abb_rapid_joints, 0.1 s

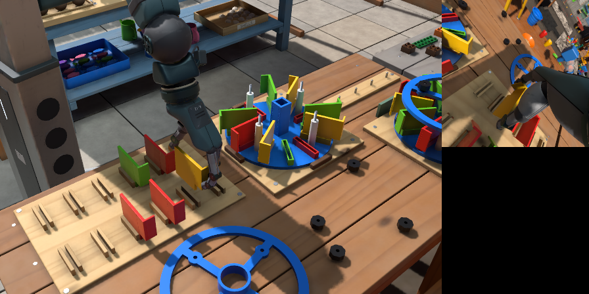R joints 102 58 79 23 -12, -60 -612 105, -7 30 -95, -3 -96 -29, 88, tips 14 -5 124, 21 99 126, 4 96 126. Torso joints 724. Base. Camera -498 -1098 680, 56 53 -64, 69 -72 0
MoveAbsJ [101.8,57.6,79.1,23.1,-11.9], vmax, fine, tool0;
g_MoveTo 87.9;
Set_thumb [14.4,-5.3,124.1];
Set_index [21.4,99.2,126.2];
Set_middle [4.3,95.9,125.6];
Set_torso [723.8];
Set_base [0.0,0.0,0.0];

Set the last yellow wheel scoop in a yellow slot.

MoveAbsJ [101.1,51.9,80.1,29.7,-2.7], vmax, fine, tool0;
g_MoveTo 72.8;
Set_thumb [16.4,17.7,126.1];
Set_index [20.9,88.4,127.9];
Set_middle [4.3,94.9,125.6];
